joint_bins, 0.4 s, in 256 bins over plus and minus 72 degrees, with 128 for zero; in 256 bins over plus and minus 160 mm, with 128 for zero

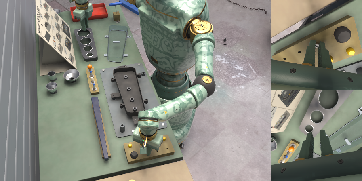R joints 112 64 -80 122 -124 131 79, 421 -282 173, 0 0 -100, -91 -40 0, 15. L joints 91 50 -74 58 117 -112 -112, 604 460 35, 0 0 -100, 42 -91 0, 8. Torso joints 238. Base. Camera 1057 946 1083, -44 -54 -72, -78 62 0

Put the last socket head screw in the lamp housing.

128 128 128 128 128 128 128 36 133 128 128 128 132 121 133 0 128 128 128 128
